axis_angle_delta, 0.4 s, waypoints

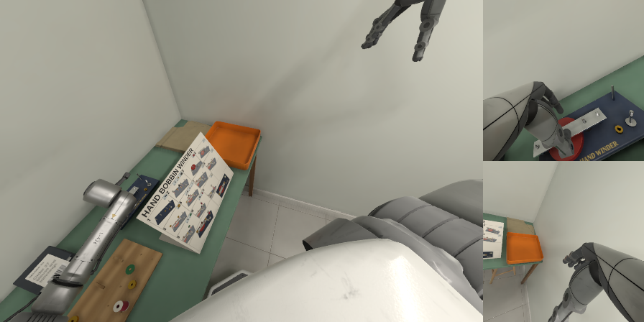R 384 -584 615, 0 0 -100, 100 0 0, 104, tips 9 -10 133, 25 112 135, 7 113 135, -11 113 131. L 679 298 84, 17 -8 -98, -70 -72 -6, 21, tips 16 -25 122, 17 -77 124, 7 -48 78, -11 -43 70. Base. Camera 124 -37 736, 59 -29 -76, -45 -90 0

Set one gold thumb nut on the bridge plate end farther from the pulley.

left position: -0.1 0.0 0.5; rotation: 0.18 0.96 0.19 0.2; gripper: 2.7; thumb: -0.2 0.6 0.6; index: 0.0 -0.9 0.7; middle: -0.1 0.0 1.4; ring: 0.0 0.0 0.0
base: 0.0 0.0 0.0
